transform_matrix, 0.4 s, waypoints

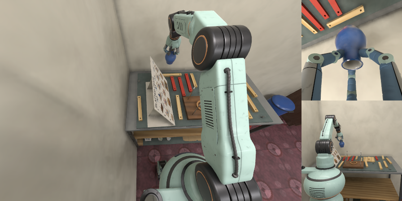R 743 19 285, 45 -11 -89, 74 60 29, 33, tips 0 -26 146, 23 12 146, -19 11 145. Base. Camera 39 206 737, 54 -3 -84, -5 -100 0
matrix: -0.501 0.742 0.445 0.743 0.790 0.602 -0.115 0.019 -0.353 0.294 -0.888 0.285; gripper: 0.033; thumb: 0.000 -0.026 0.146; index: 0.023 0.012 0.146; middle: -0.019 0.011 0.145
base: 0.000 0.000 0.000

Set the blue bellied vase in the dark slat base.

matrix: -0.534 0.733 0.422 0.687 0.774 0.625 -0.107 -0.064 -0.342 0.270 -0.900 0.261; gripper: 0.019; thumb: 0.001 -0.004 0.135; index: -0.002 -0.007 0.130; middle: -0.002 -0.001 0.135
